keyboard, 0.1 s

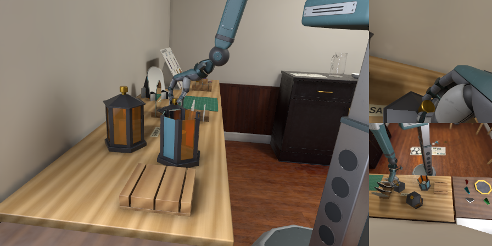R -24 246 993, -28 94 -19, -81 -12 57, 17, tips 15 31 124, 22 62 125, 4 64 125. Base. Camera 1123, 2 33 94, 100 -5 0

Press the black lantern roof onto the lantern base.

> r22 x15 index 1 -1 0
